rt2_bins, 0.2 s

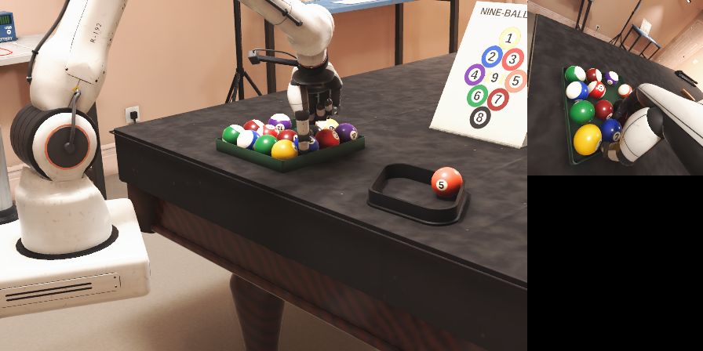R 577 306 50, -1 0 -100, 34 94 0, 39, tips 22 25 177, 21 108 178, 9 62 105, -14 57 94, -30 56 84. Camera 96 -1301 534, 22 92 -32, 97 -25 -5

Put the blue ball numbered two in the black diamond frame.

0 128 128 128 128 128 128 190 128 133 128 129 124 128 128 128 128 128 128 128 128 128 128
